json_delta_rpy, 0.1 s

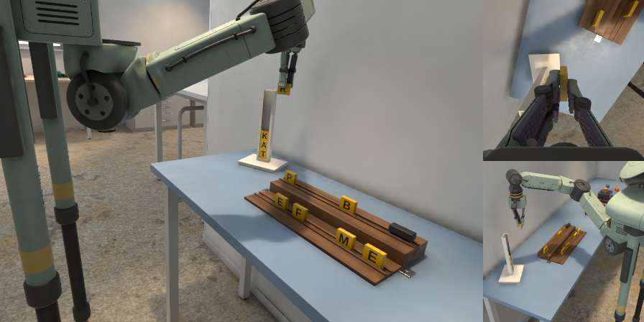R 719 191 1069, -1 0 -100, -82 -57 1, 9. Base. Camera 248 -659 1127, 36 88 -32, 93 -36 6

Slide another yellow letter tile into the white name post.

{"arm": {"position": {"x": 1.0, "y": 21.7, "z": 5.0}, "rotation": {"roll": 0.2, "pitch": -0.1, "yaw": 1.0}, "grip": 0.00}}
